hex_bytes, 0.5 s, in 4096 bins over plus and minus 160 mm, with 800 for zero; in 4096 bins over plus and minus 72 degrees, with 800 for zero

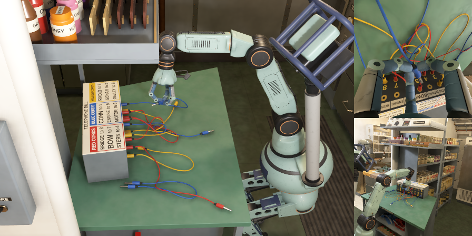R -40 978 1227, -7 96 -27, -30 -28 -91, 7, tips 0 -9 130, 10 10 133, -10 -2 130. Base. Camera 1112, 1 65 76, 100 -2 0

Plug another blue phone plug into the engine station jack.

3D873B9A46BF77FAF2FEF800800800800800800800800800800800800
